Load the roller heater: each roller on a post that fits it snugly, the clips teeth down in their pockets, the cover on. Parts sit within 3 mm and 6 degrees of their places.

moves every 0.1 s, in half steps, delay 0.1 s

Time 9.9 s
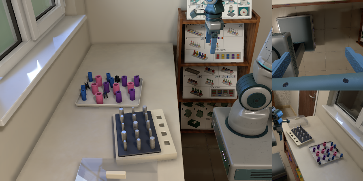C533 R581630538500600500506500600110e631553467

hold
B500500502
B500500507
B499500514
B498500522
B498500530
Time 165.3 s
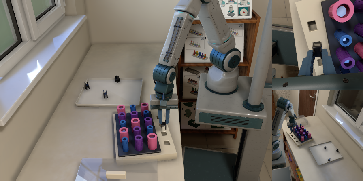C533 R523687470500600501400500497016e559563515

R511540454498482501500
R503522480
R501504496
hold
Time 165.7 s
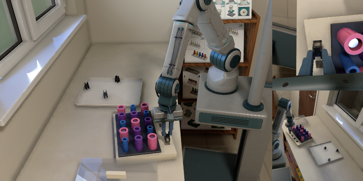C533 R524693463500600500401500489016e555567510

hold
R499512503
R499524503
R499524503
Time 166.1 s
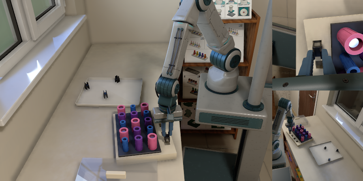C533 R524695464500600500401500489016e554568509

R500516500
R503514501
R500518500
R500518500
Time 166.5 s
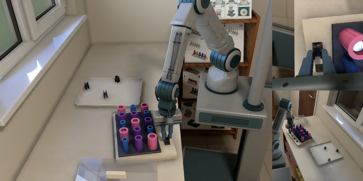C533 R524698464500600500401500489016e553569508

R500516500
R500510500
hold
hold
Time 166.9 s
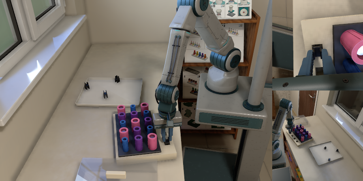C533 R524701464500600500401500489016e552570507

R500500500
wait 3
R500500500500500500518
hold
hold
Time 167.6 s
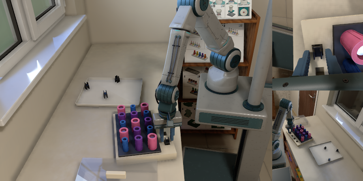C533 R524701464500600500401500489034e552570507

hold
R500486500
R500450500
R496418506500502500500
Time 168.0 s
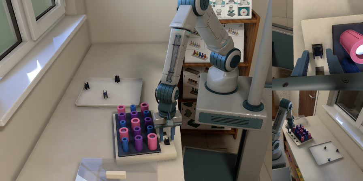C533 R524697463500600500401500489034e554568509

R486404520500506500500
R470416540502510499500
R451448566500520500500
R437478586500528500500
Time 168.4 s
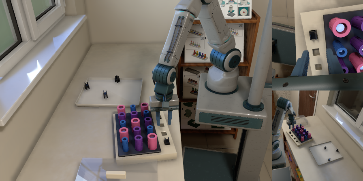C533 R518680471500600500400500497034e560561519

R432496594500532500500
R432502594500534500500
R430506595500536500500
R430506595500536500500
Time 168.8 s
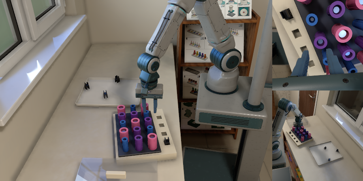C533 R506680489500600500402500518034e559560525

R432506594502536499500
R432504596502538499500
R432504596500538500500
R432504594501538502500
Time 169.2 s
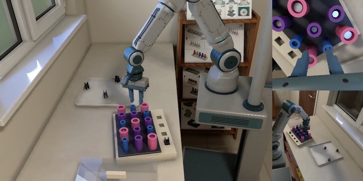C533 R490681512501600500412501547034e551563533

R432504594501538502500
R432504594500538500500
R432504594500538500500
R432504594501538502500
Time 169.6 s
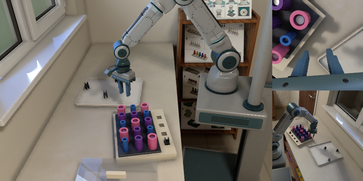C533 R476682532500600500428501570034e544568540

R432504594501538502500
R432506594500536500500
R432506594500536500500
R431510592500534500500
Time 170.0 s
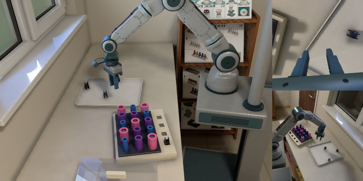C533 R462683552500600500449500586034e535576546

R434522589501532502500e450556526
R443540580501530502500
R460560555500524500500
R477560531500516500500
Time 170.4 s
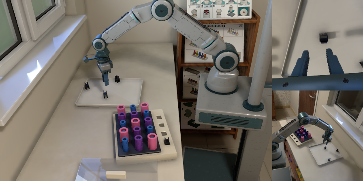C533 R451689567500600500467500595034e527585551

R491538512
R499510503
hold
hold
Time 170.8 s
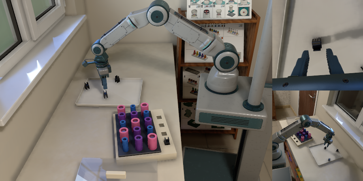C533 R449695570500600500472500596034e522592553

R499520498
R501540496
R501548497
R500538500
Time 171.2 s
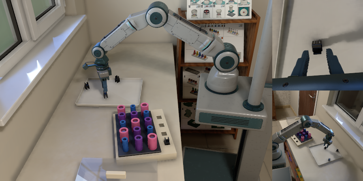C533 R449702569500600500472500596034e520595553

R500520500
hold
hold
hold
R500500500502498499478
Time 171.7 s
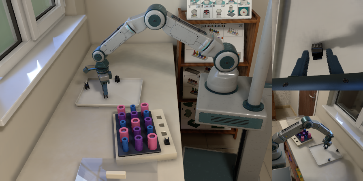C533 R449704569500600500472500596034e520596553

hold
R500500500500500500500
hold
R501492502
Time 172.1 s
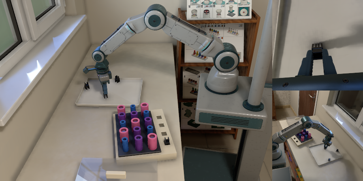C533 R449705569500600500471500596018e519596553

R500460500500500500493
R501424497
R507398491500502500500
R519394481500504500500
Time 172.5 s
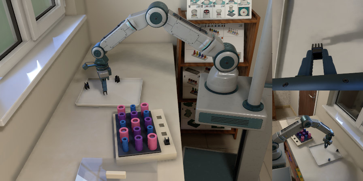C533 R449697569500600500471500596018e522592553

R537406459500504500500
R553428439500504500500
R564454422500504500500
R569478414499504498500
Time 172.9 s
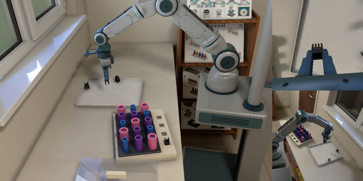C533 R457676559499600500474499597018e536575545

R575492412499504498500
R575498412499504498500
R575500412500504500500
R574500410500504500500
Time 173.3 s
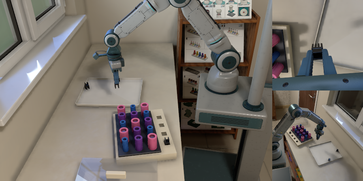C533 R473674540500600500477500597018e547566537

R574500410499504498500
R575500412499504498500
R575500412500506500500
R577500411500506500500
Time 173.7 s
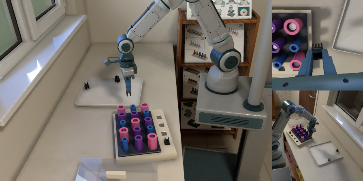C533 R488675522500600500481500598018e557560531

R576500409499504498500
R574500410499504498500
R573500412500504500500
R575500412500504500500
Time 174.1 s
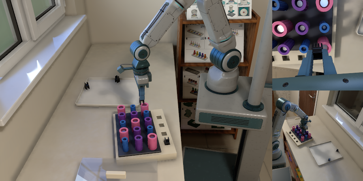C533 R502675505500600500484500599018e564558526

R575500412500504500500
R574506414499504498500
R561534427499504498500
R544566446
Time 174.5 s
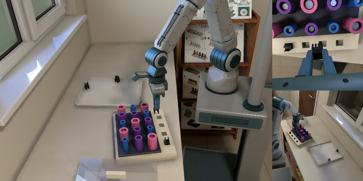C533 R517675486500600501487499599018e571556521

R522584473500502500500
R507580491e462530454
R503550501498502501500
R499518503
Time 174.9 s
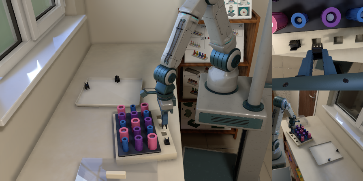C533 R523692479500600501488499599018e563563510

hold
hold
R499500498
hold
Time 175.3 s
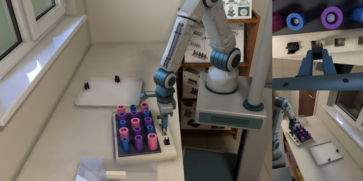C533 R523693479500600500489500599018e563563511

hold
R499500498
hold
hold
hold
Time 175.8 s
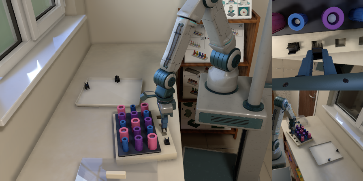C533 R523693479500600500489500599018e563563510

R500512500
R499524498
R499524498
R500516500
R501514502
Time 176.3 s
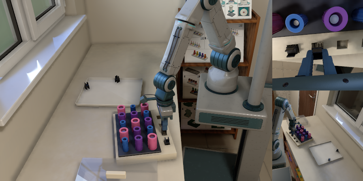C533 R523697478500600500489500599018e561565508

R501518502
R500522500
R500516500
R500508500
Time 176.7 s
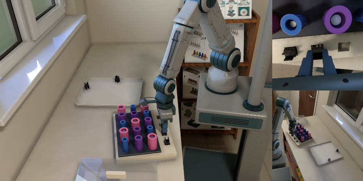C533 R523700478500600500489500599018e559566507

hold
hold
R500500500
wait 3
R500500500500500500517
hold
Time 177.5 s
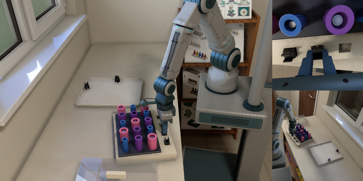C533 R523701478500600500489500599018e558567506

hold
hold
R500486500
R500454500
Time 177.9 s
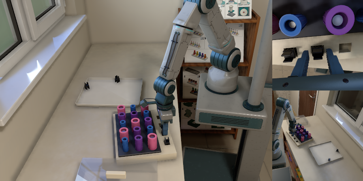C533 R523700478500600500489500599035e559566507

R499424504
R493408517
R483414536500504500500
R468442566500510500500
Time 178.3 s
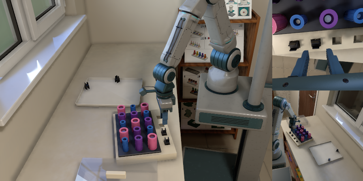C533 R522685480500600500489500599035e566560513

R459474589500514500500
R453494600500516500500
R453500602500516500500
R453504602502516499500
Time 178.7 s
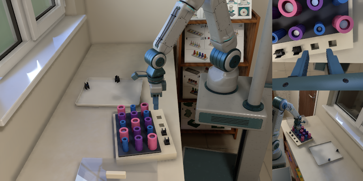C533 R513680499500600500499500600035e569557523

R455504601502518499500
R453504602500518500500
R453504602500518500500
R453504602500520500500
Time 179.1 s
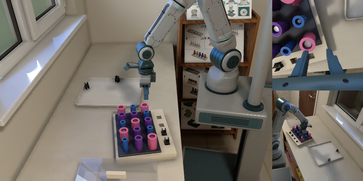C533 R503680523500600500514500599035e563558531

R455504599500520500500
R453502602501518502500
R453504602501518502500
R453504600500520500500
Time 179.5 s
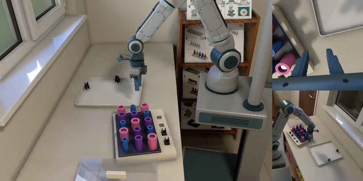C533 R495681542500600500526500597035e557560536

R453504602502520499500
R453504602502520499500
R455504599501518502500
R455504599501518502500
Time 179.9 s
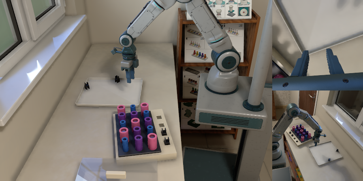C533 R485682563500600500539500592035e549565543

R455502601500518500500
R453504602500520500500
R453504602501518502500
R453504600501516502500
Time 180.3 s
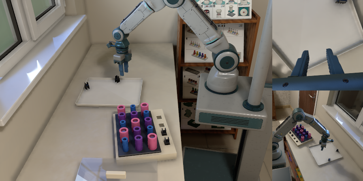C533 R474683587500600500553500585035e538574554

R455510599500516500500
R456524596500516500500
R462542584501516502500
R473558556501512502500
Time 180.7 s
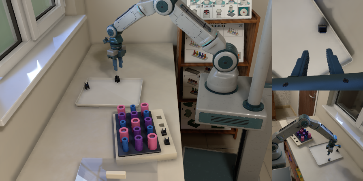C533 R466686605500600500561500579035e532582562

R485558531500508500500
R495534510
R499510503
hold
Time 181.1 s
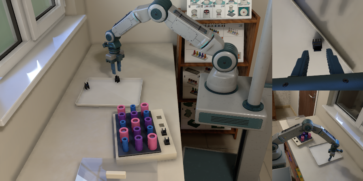C533 R464695611500600500565500576035e526592568

hold
R502522499
R501540497
R499548498e486522496
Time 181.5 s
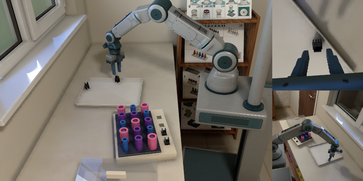C533 R464699611500600500565500576035e525594569

R497536499
R500520500503500501500
R501506502
hold
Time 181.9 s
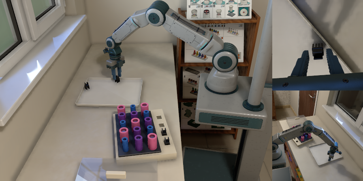C533 R464705611500600501565500576035e523597568

hold
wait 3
R501500502
hold
hold
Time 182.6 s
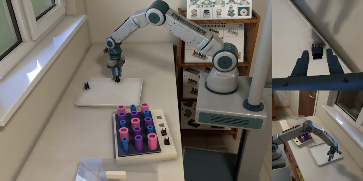C533 R464704611500600501565500576035e523596568

hold
R500498500500500500478
hold
hold
R500500500
